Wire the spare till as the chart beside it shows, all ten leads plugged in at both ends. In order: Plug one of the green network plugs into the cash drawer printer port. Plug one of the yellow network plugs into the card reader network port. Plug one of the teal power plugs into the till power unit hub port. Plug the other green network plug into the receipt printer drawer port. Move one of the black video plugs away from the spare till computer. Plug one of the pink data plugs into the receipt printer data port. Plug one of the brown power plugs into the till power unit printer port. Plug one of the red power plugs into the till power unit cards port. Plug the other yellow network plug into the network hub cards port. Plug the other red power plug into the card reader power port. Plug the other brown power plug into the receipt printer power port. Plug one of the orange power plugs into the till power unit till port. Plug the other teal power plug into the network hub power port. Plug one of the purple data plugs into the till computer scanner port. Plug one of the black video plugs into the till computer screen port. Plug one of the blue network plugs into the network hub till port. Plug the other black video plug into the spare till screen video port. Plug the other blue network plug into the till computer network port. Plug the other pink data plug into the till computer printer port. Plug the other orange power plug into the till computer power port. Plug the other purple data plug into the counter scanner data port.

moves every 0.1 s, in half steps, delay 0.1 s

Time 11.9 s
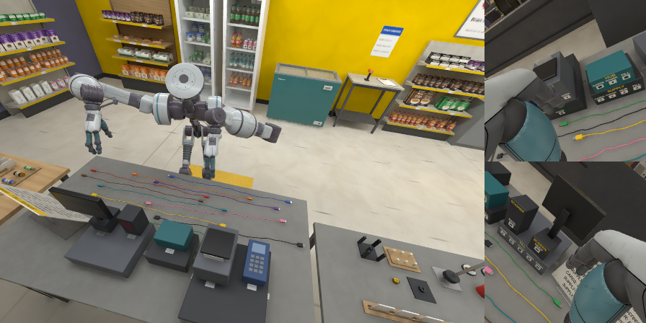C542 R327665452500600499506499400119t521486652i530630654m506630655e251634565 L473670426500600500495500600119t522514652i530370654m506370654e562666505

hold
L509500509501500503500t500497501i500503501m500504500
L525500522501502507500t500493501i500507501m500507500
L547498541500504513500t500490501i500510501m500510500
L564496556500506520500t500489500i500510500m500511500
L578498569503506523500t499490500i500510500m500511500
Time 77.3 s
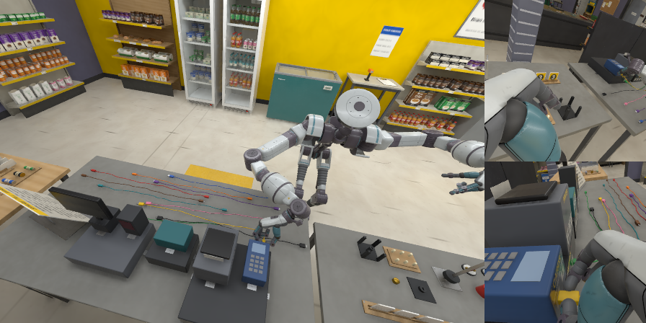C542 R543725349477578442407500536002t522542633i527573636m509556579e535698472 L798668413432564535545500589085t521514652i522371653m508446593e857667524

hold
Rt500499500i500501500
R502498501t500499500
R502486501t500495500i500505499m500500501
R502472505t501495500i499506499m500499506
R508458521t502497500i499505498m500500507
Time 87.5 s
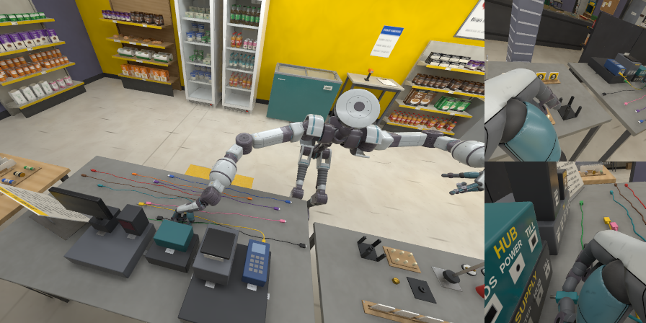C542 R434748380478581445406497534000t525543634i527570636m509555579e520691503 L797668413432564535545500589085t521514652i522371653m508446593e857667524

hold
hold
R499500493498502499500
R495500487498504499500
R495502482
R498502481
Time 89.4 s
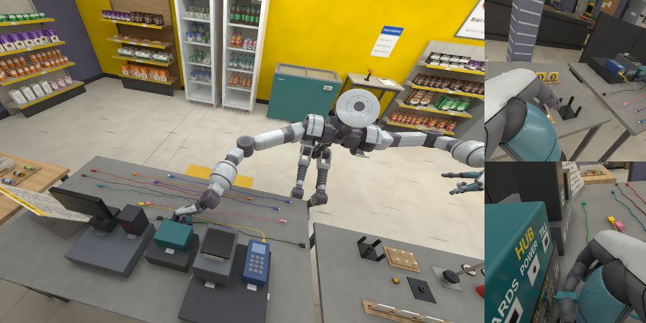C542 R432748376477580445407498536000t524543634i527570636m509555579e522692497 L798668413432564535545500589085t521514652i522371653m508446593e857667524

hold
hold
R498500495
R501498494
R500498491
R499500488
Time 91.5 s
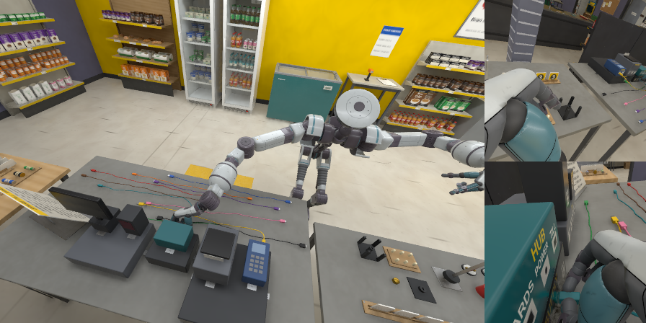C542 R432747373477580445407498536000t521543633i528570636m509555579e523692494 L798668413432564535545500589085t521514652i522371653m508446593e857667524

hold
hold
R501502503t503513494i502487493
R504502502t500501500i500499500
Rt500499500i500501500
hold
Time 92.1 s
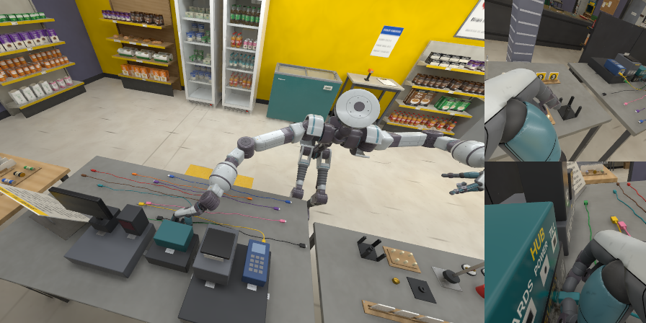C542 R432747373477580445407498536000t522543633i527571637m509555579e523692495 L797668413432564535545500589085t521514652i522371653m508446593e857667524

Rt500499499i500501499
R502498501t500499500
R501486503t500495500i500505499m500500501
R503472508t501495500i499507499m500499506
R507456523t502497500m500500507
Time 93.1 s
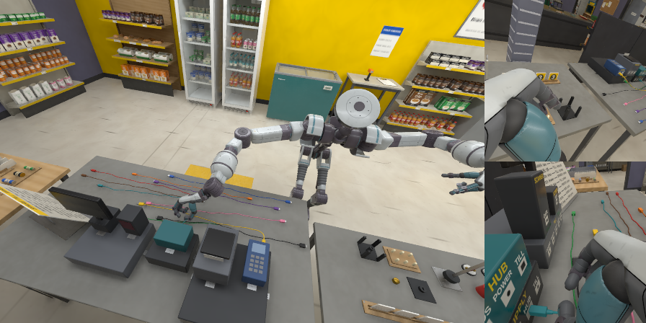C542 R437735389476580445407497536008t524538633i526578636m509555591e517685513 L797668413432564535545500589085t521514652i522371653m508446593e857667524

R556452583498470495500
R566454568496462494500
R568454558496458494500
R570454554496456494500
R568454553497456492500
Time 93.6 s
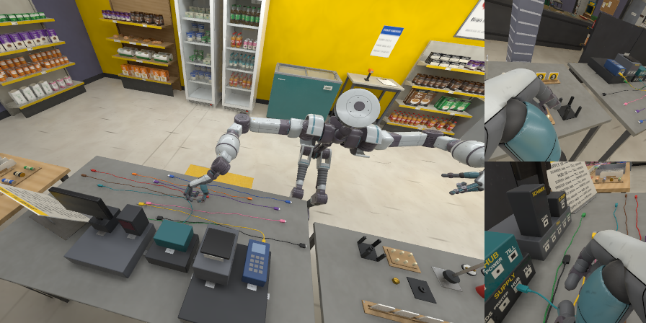C542 R453723407494579439400500509008t524538633i526578636m509555593e515677546 L797668413432564535545500589085t521514652i522371653m508446593e857667525

R568454553497456492500
R569452551494456493500e519480588
R569452551494456493500e521486583
R569454551494456493500
R567454551496458494500
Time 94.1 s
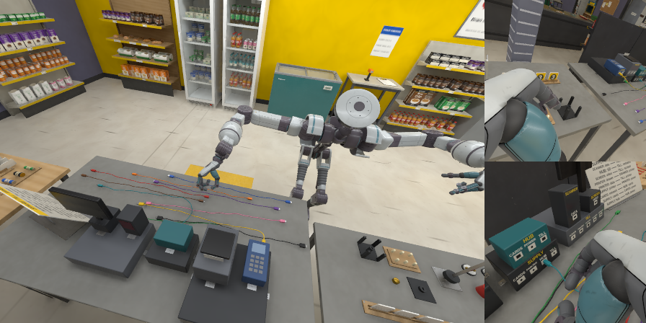C542 R472711420520577439404503473008t524538633i526578636m509555593e520671569 L797668413432564535545500589085t521514652i522371653m508446593e857667524

R568454549496458494500
R570452550494456493500
R570452550494456493500e519508549
R568452549494456493500
R569452547496456494500
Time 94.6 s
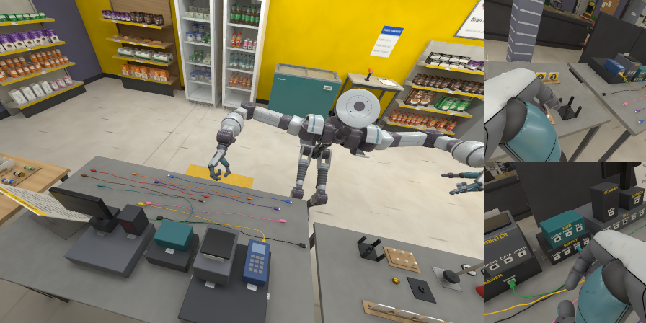C542 R492698434545573449422505438008t524538633i526578636m509555593e526670586 L798668413432564535545500589085t521514652i522371653m508446593e857667524

R568452549496456494500
R570450548494456493500
R569452547494456493500
R569452545496456494500
R569452545496456494500e501520503
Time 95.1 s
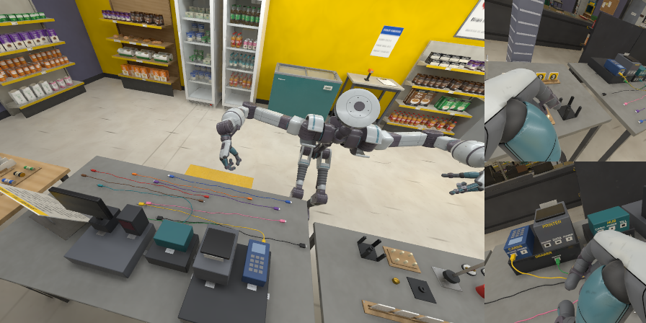C542 R509688445562570464446504416008t524538633i526578636m509555593e529672591 L798668413432564535545500589085t521514652i522371653m508446593e857667524

R571452546496458494500e500520500
R571452546496458494500
R571452546496456494500
R569452545496456494500
R566456543496460494500
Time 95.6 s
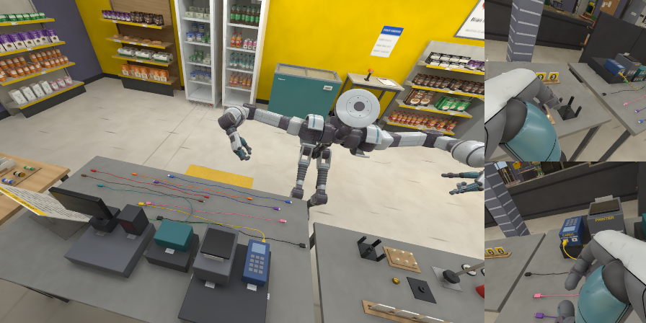C542 R528676458573567486479502402008t524538633i526578636m509555593e529676592 L797668413432564535545500589085t521514652i522371653m508446593e857667524

R559460538496464494500
R548468531497470497500
R535478520499478497500
R517488510499488497500
R505494503
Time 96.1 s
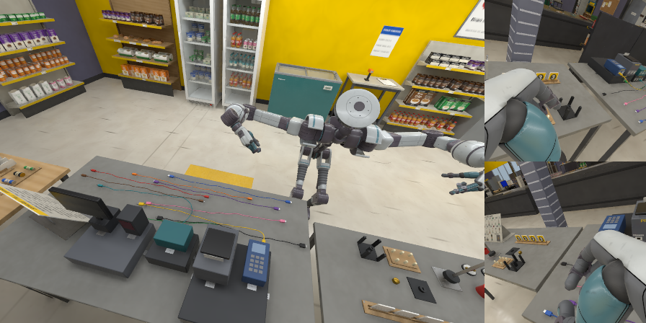C542 R540668467576565502503500400008t524538633i526578636m509555593e528677591 L797668413432564535545500589085t521514652i522371653m508446593e857667524

R500498500501498498500
hold
hold
hold
B500499500
B500497500
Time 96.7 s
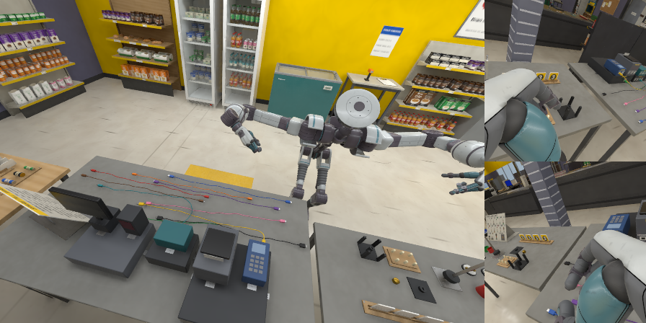C542 R541668467576564504505500400008t524538633i526578636m509555593e528676590 L797668413432564535545500589085t521514652i522371653m508446593e857667524

B499495500
B499494500
B499493500
B499491500
B499489500
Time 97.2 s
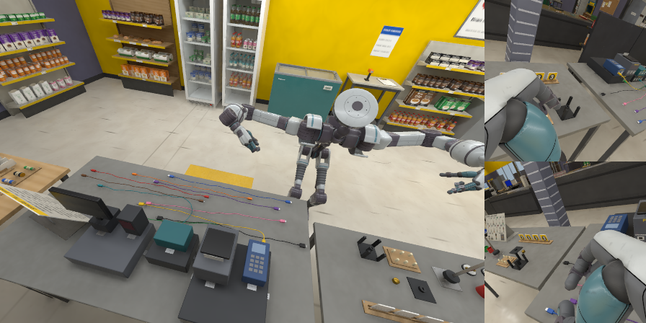C542 R538668468576564504505500400008t524538633i526578636m509555593e526676591 L795668414432564535545500589085t521514652i522371653m508446593e855667525

B499488500
B499487500
B498485500
B498483500
B498482500
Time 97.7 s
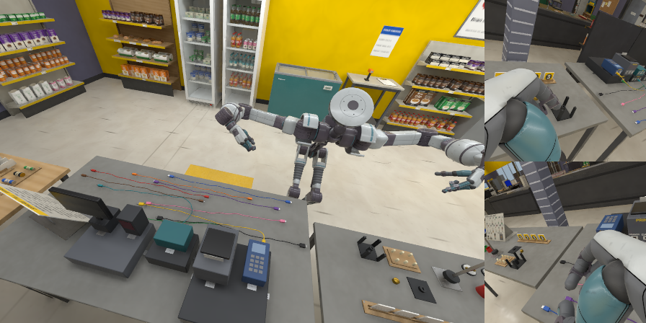C542 R532668470576565504505500400008t524538633i526578636m509555593e520676593 L789668416432564535545500589085t521514652i522371653m508446593e849667527

B498481500
B498480500
B498478500
B498476500
B497475500
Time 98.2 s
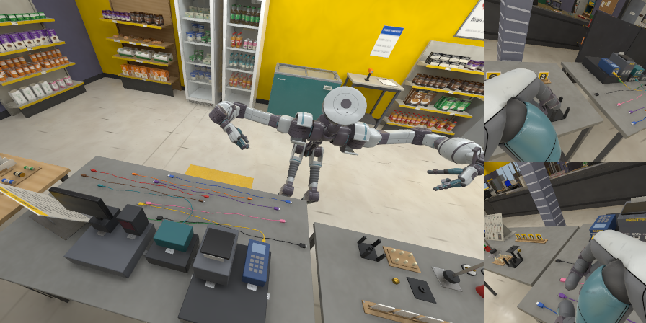C542 R521668473576565504505500400008t524538633i526578636m509555593e508676596 L778668420432564535545500589085t521514652i522371653m508446593e837667531

B497474500
B497473500
B497472500
B497471500
B497469500
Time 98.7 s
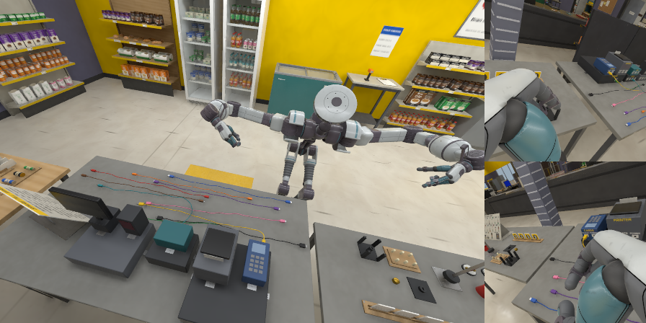C542 R509668477576565504505500400008t524538633i526578636m509555593e497676600 L766668424432564535545500589085t521514652i522371653m508446593e827667534

B497468500
B496467500
B496466500
B496465500
B496464500
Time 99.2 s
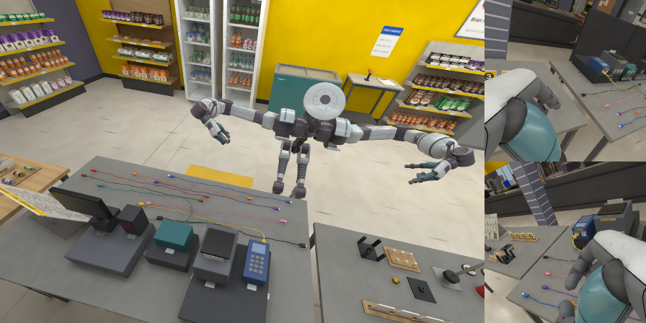C542 R493668482576565504505500400008t524538633i526578636m509555593e482676605 L750668429432564535545500589085t521514652i522371653m508446593e811667540

B496463500
B496462500
B496462500
B496461500
B496460500
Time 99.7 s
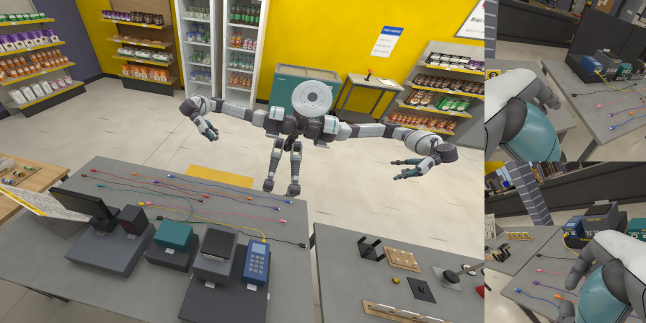C542 R475668488576564504505500400008t524538633i526578636m509555593e464676611 L732668435432564535545500589085t521514652i522371653m508446593e793667545

B496459500
B496459500
B495459500
B495458500
B495457500
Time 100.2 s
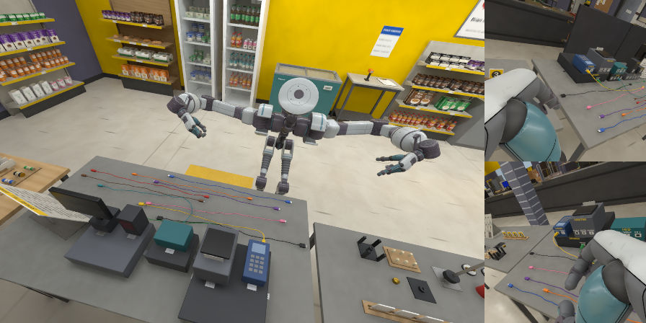C542 R455668495576564504505500400008t524538633i526578636m509555593e444676617 L712668441432564535545500589085t521514652i522371653m508446593e774667552

B496457499
B496456499
B495456500
B495456501
B495456500
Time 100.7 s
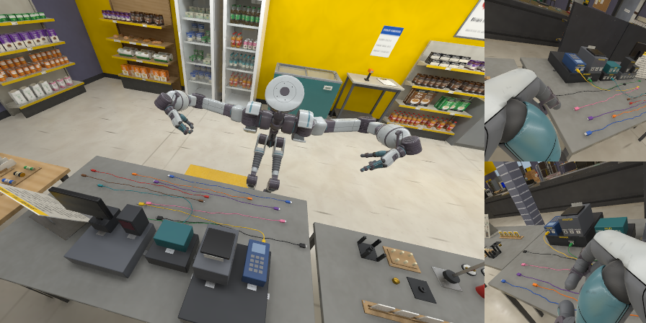C542 R432668502576564504505500400008t524538633i526578636m509555593e419676626 L688668449432564535545500589085t521514652i522371653m508446593e749667560

B495456500
B495455500
B496455500
B496455500
B495456500
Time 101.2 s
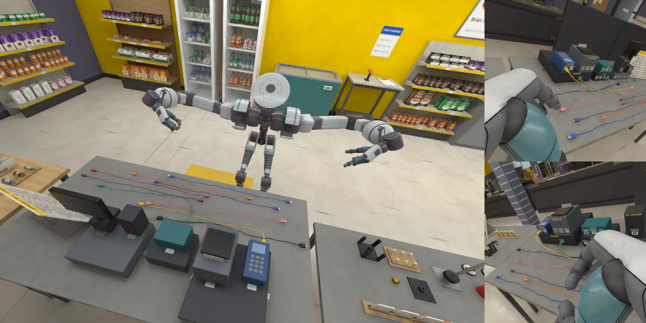C542 R412668509576565504505500400008t524538633i526578636m509555593e402676631 L669668455432564535545500589085t521514652i522371653m508446593e731667566

B495456500
B495456499
B495456500
B495456500
B496457500
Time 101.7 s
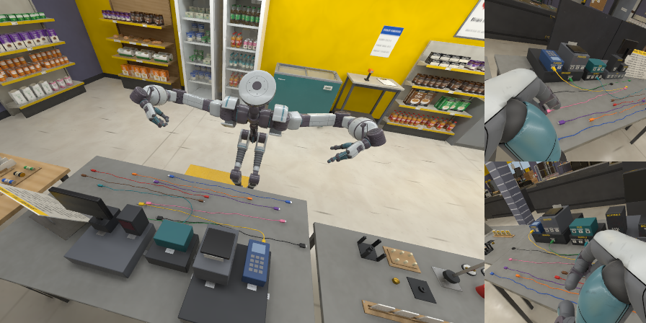C542 R391668516576565504505500400008t524538633i526578636m509555593e380676639 L648668462432564535545500589085t521514652i522371653m508446593e710667573

B496457500
B495458500
B495458500
B496459500
B496459500
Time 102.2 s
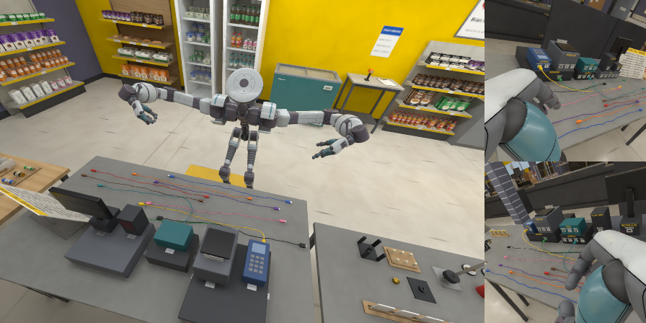C542 R370668523576565504505500400008t524538633i526578636m509555593e360676646 L627668469432564535545500589085t521514652i522371653m508446593e689667579

B496460500
B496460500
B496461500
B495462500
B496463500
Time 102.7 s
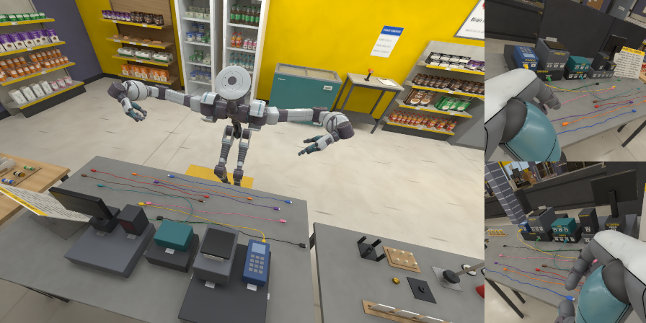C542 R349668530576564504505500400008t524538633i526578636m509555593e337676653 L606668476432564535545500589085t521514652i522371653m508446593e666667587

B496464500
B496465500
B496466500
B497466500
B497467500
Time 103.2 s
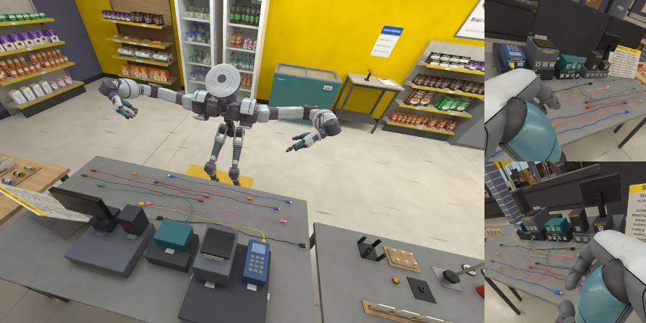C542 R334668535576564504505500400008t524538633i526578636m509555593e323676658 L591668481432564535545500589085t521514652i522371653m508446593e652667592

B497469500
B497470500
B497471500
B497472500
B497474500
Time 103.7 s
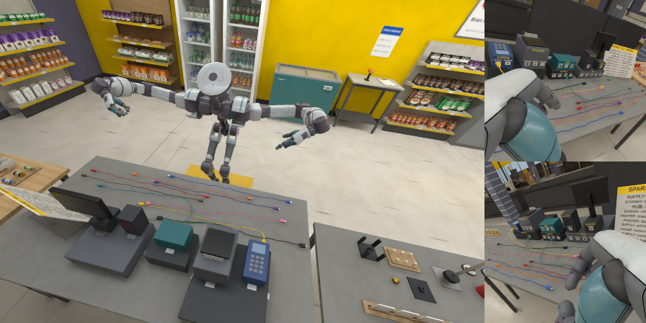C542 R319668540576564504505500400008t524538633i526578636m509555593e308676662 L576668486432564535545500589085t521514652i522371653m508446593e637667596

B497475500
B497476500
B497478500
B498479500
B498480500
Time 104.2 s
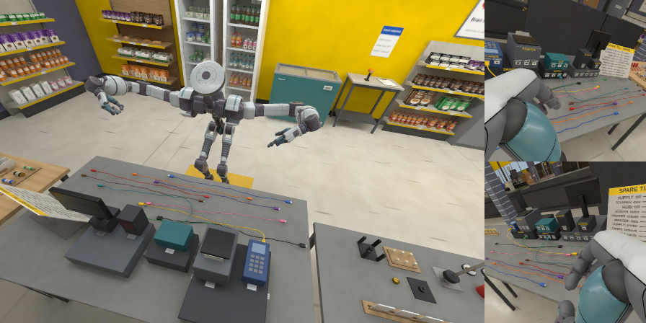C542 R307668544576564504505500400008t524538633i526578636m509555593e296676667 L564667490432564535545500589085t521514652i522371653m508446593e625667601

B498481500
B498483500
B498485500
B499486500
B499487499
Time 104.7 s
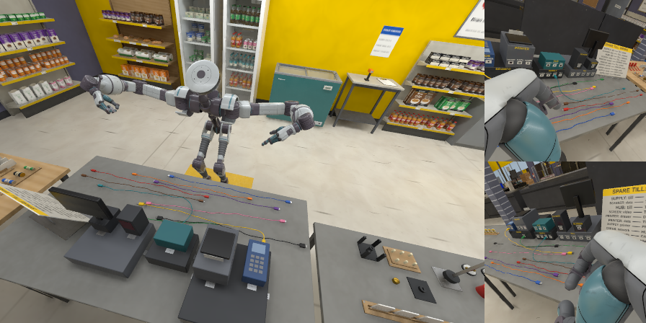C542 R299668546576564504505500400008t524538633i526578636m509555593e287676669 L556667493432564535545500589085t521514652i522371653m508446593e617667603

B499489500
B499491500
B499492500
B499493500
B499495500
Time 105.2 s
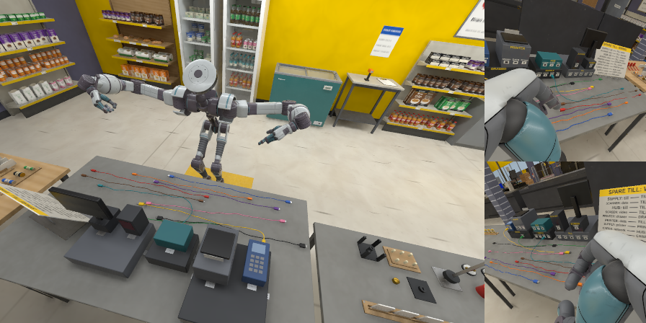C542 R294668548576564503504500400008t524538633i526578636m509555593e281676672 L551668494432564535545500589085t521514652i522371653m508446593e611667605

B500497500
hold
hold
hold
hold
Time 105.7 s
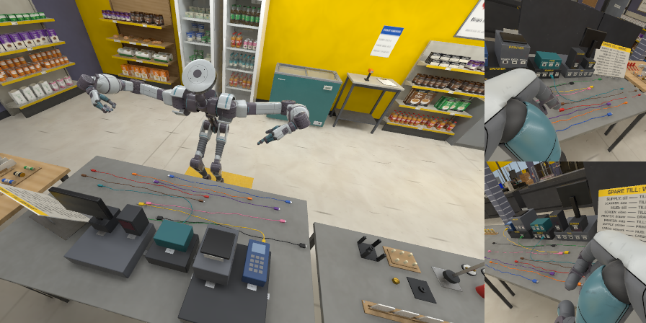C542 R293668548576564503504500400008t524538633i526578636m509555593e281676672 L550668494432564535545500589085t521514652i522371653m508446593e610667605

hold
L481504493500498500500t500498501i500502501
L458510485500496500500t500495501i500505501
L432516475500494500500t500492501i499508501
L416518468498492499500t500490501i499509501
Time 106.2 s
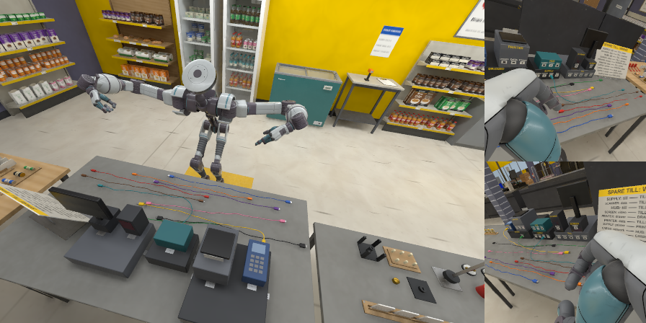C542 R293668548576565503505500400008t524538633i526578636m509555593e281676672 L544669492431564534544500590080t521511652i522375654m508446593e610667605

L403520466499490497500t500489501i500509501
L398522464499490497500t500491500i500510500
L394522462498490499500i500510500
L392524461499488502500t500498498i500510499e500504447
L392522461499488502500t500495500i500510494e499506440
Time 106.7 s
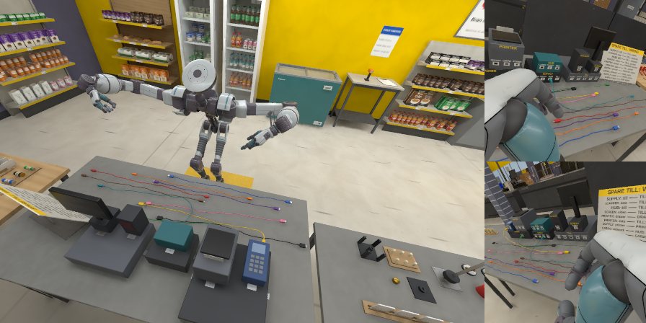C542 R293668548576565504505500400008t524538633i526578636m509555593e281677672 L517675482430565528536499593057t522497653i521392654m508446593e610666592

L392522461498488499500t500492500i502511488e498508433
L392522461498488499500t500491498i503510484e495510425
L392524461498488499500t501490492i503509487
L392524461498490499500t502489485i502509493
L392522461498490499500t502490482i501509497
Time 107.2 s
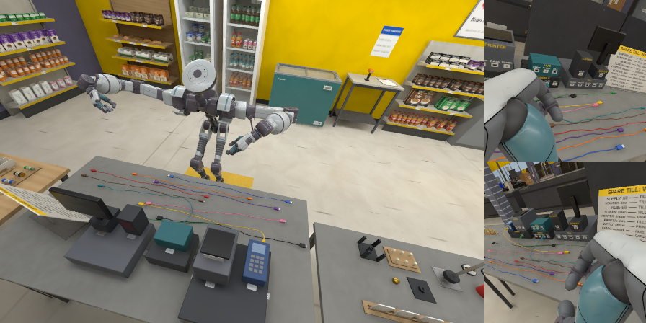C542 R293668548576565504505500400008t524538633i526578636m509555593e281677672 L490681472428566522528498596033t523482646i525410636m508446593e608670572

L392522461498488499500t501492487
L392522461498488499500t500492494
L392522461497488501500t500491499i500501500
L392522461498488499500t500498502i501505499m500500499e456534390
L392524461498488499500t500501500i500501500m500499500e449526391
